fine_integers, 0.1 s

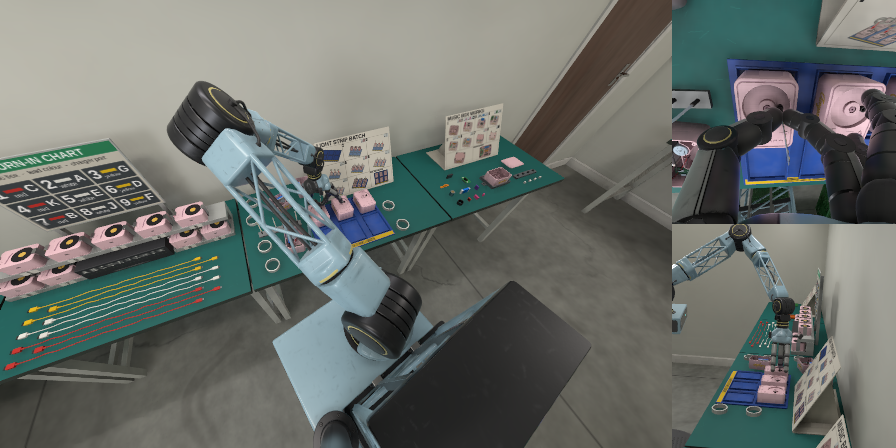R 648 -197 893, -2 -10 -100, -21 -97 10, 0, tips 0 -13 175, 30 95 176, 0 7 178, -30 95 177. Camera 1 161 1699, 49 -34 -80, -57 -82 0
64820,-19666,89324,30263,-3264,-70,0,0,-1294,17512,3034,9508,17603,0,674,17764,-3034,9475,17651

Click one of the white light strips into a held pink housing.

64826,-19669,89361,30260,-3265,-68,41,0,-1379,17500,3034,9471,17619,0,774,17764,-3034,9438,17668
